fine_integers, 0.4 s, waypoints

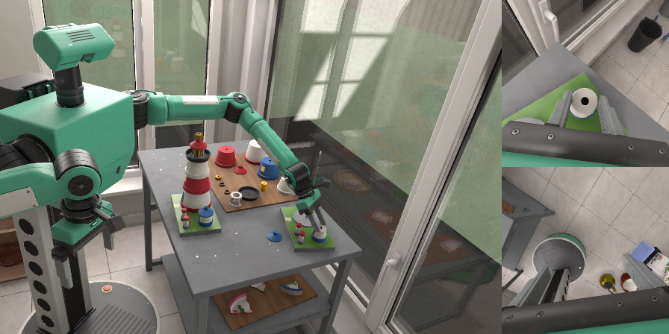R 413 -359 356, 0 0 -100, 0 -100 0, 110. L 789 366 88, 60 -14 -78, -22 -98 0, 40. Base. Camera 874 -805 945, -27 83 -50, 93 36 11
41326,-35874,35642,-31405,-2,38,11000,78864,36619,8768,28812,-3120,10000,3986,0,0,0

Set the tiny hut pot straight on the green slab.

41285,-35857,35666,-31408,-2,13,11000,71052,34624,12768,28370,-5724,8688,2915,-13,-1,-4
